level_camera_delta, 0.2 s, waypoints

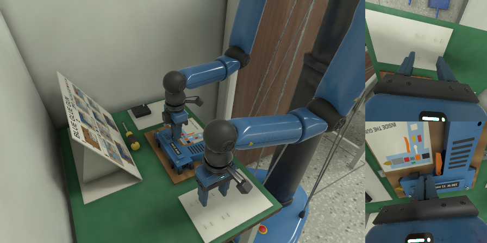R -30 587 658, 0 100 0, 47 0 -88, 8. L 79 569 383, 0 100 0, -88 0 -48, 56. Base. Camera 1432, -1 62 78, 100 1 0

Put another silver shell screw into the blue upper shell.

R501502500499501500508 L500500500500500500500 B501500500
